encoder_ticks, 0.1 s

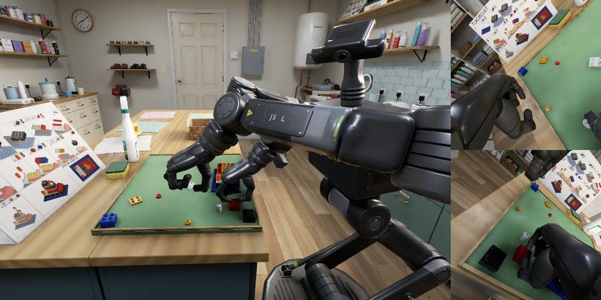R joints 118 -3 -102 106 -112 87 -66, 425 112 26, 4 0 -100, 100 -5 4, 7, tips 17 31 106, 18 63 107, 6 44 65, -10 40 58, -21 39 53. L joints 129 50 -109 109 81 -60 49, 548 185 114, 4 -1 -100, -97 24 -4, 12, tips 17 -28 107, 17 -66 108, 6 -44 74, -10 -40 66, -21 -39 60. Torso joints 188. Base. Camera 513 646 392, -11 -93 -35, -99 11 1
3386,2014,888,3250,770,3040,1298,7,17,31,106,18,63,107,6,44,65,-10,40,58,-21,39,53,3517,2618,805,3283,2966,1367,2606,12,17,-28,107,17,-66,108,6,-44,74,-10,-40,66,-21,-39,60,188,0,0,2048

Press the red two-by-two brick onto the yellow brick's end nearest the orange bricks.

3374,2025,918,3254,766,3070,1280,0,18,38,103,19,54,103,6,44,64,-10,41,58,-21,40,52,3517,2618,805,3284,2966,1367,2607,12,17,-28,107,17,-66,108,6,-43,74,-10,-40,65,-22,-39,59,188,0,0,2048
